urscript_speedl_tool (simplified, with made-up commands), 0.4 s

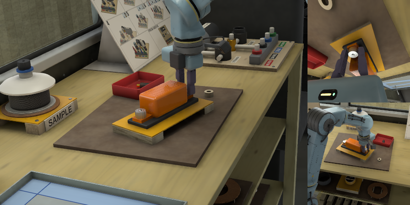R 58 407 1070, -1 100 1, 58 1 -81, 27. Camera 1331, -2 38 93, 100 6 0

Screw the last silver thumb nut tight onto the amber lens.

speedl(in_tool([0.013, -0.010, -0.002, -0.01, -0.01, -1.45]), a=5)
rq_move(160)
